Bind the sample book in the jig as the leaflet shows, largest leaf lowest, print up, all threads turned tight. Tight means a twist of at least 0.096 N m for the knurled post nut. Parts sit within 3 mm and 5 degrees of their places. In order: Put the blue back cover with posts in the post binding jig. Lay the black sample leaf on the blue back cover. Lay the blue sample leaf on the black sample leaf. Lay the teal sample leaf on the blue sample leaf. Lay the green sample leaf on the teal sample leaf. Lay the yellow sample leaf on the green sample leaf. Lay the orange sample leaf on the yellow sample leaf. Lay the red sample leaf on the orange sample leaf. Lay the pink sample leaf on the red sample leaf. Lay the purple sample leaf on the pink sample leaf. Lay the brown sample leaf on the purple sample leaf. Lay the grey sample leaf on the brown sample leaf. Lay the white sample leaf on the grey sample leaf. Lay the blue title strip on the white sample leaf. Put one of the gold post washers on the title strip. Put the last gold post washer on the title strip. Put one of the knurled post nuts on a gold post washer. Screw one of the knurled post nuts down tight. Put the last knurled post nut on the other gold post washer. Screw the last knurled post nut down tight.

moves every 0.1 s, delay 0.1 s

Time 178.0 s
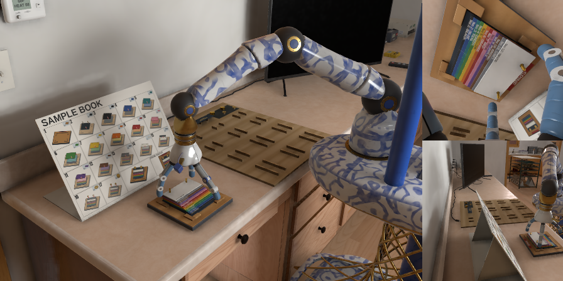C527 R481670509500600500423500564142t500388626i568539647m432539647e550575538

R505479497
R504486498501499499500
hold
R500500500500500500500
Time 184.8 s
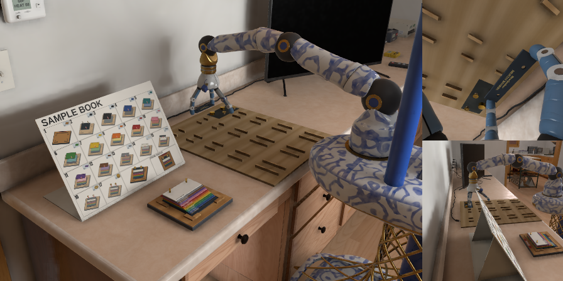C527 R497665644500600500423500564142t500388626i561531649m439531649e563592598

R501500488
R502499475500499500500e510471495
R503498462
R504498453500500501500
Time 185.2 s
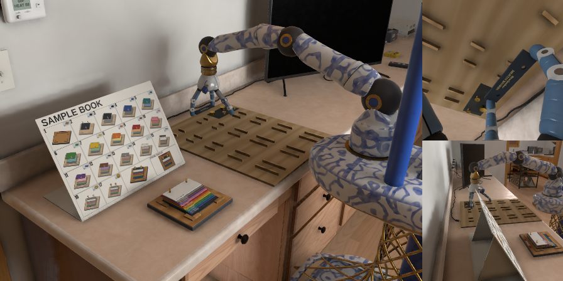C527 R497665639500600501423500564142t500388626i561531649m439531649e565586597

R504497449
R504497448
R504498448
R504498448
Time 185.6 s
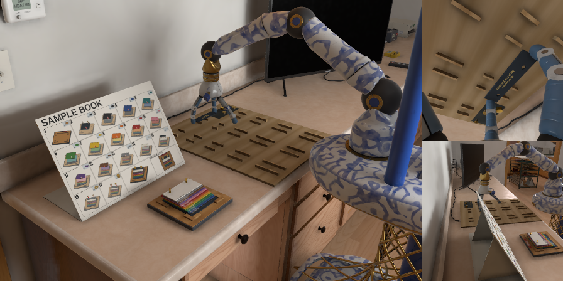C527 R499664618499600501423498564142t500388626i561531649m439531649e569570589

R505498449499499500500
R504498449
R503498448500500500500
R502498448
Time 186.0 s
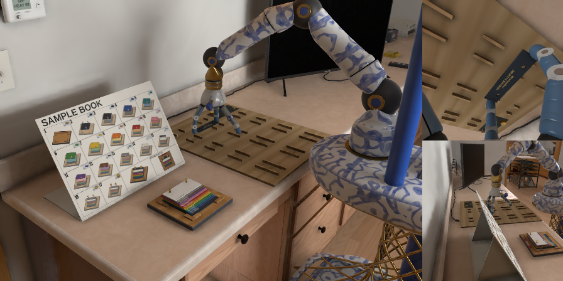C527 R501664595499600501423498564142t500388626i561531649m439531649e570560579

R500499448
R497499449
R495499449e495497481
R492499449500499501500e493500482
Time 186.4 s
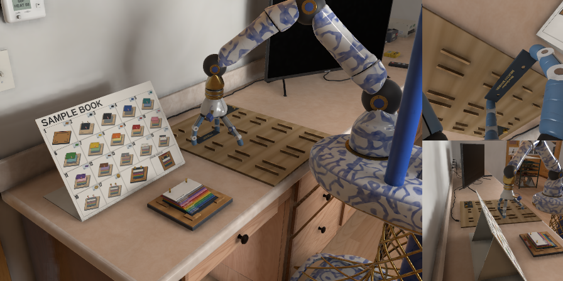C527 R500663569499600502423498564142t500388626i561531649m439531649e568556566

R489499451
R487499451
R485500450
R483500450
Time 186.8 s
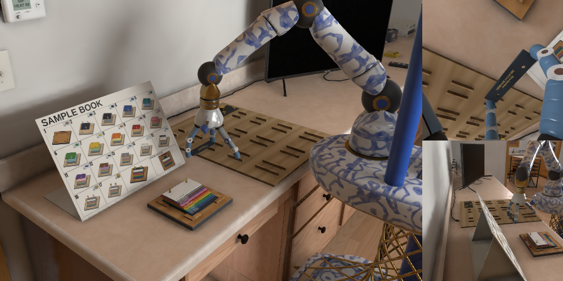C527 R495663548498600502423497563142t500388626i561531649m439531649e563558557

R483500451
R483501452500500501500
R483501452
R484502453
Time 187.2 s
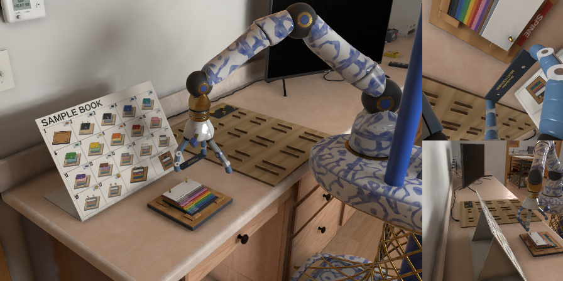C527 R488663529498600502423497563142t500388626i561531649m439531649e558563549

R486505461
R489507470
R494508482
R497507491
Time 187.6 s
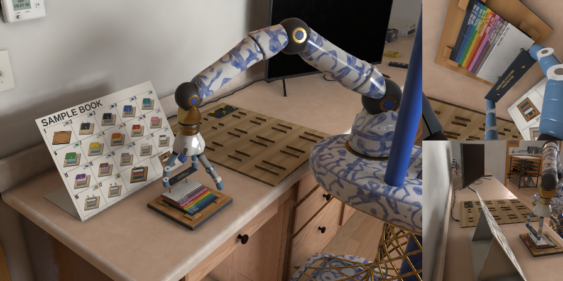C527 R482665512498600502423497563142t500388626i561531649m439531649e552571538

R499506497
R500505499
R500504500500500501500
R500503501
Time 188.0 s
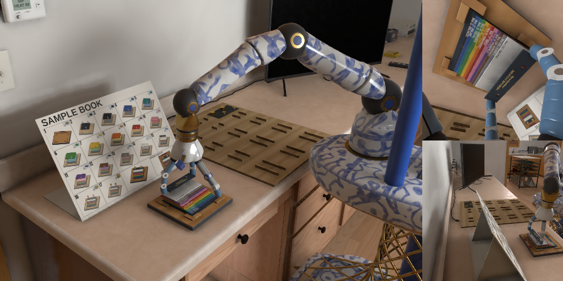C527 R481668509498600502423497563142t500388626i561531649m439531649e551573537

R500503501
R500503500
hold
hold
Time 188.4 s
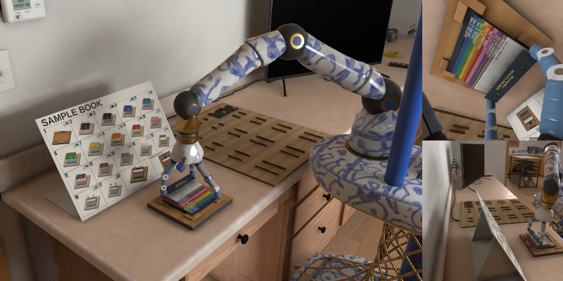C527 R481670509497600502423496563142t500388626i561531649m439531649e551573537

hold
R500502501
R500504501
R500504500
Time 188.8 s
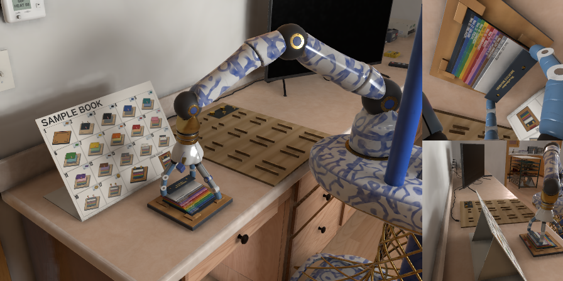C527 R481670509497600502423496563142t500388626i561531649m439531649e551573537

R500502500
R500502500
hold
hold
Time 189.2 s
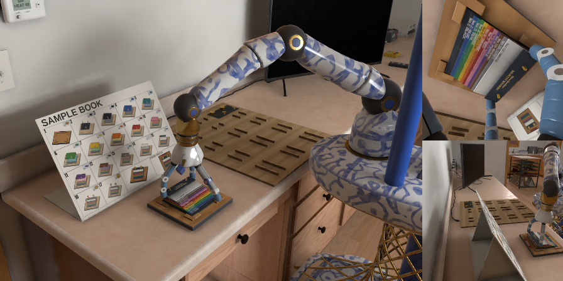C527 R481671509497600502423496563142t500388626i561531649m439531649e550574537

hold
hold
Ri503502501m497502501
Ri502501501m498501501
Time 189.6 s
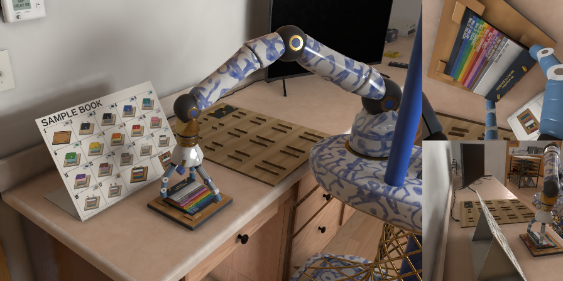C527 R481671509497600502423496563142t500388626i562531649m439531649e550574537

hold
Ri504502500m496502500
Ri506503499m496503499
Ri504504498m497503498
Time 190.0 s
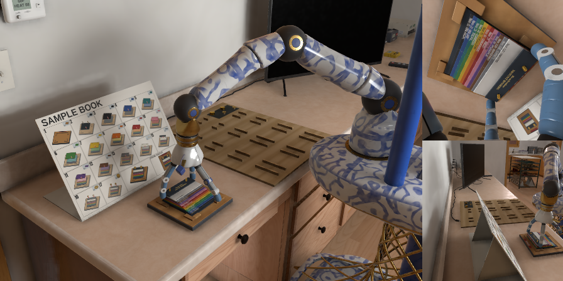C527 R481671509497600502423496563142t500388626i565533650m435533650e550574537

Ri501503498m499503498
Ri500503498m499504498
Ri500503499
Ri500502499
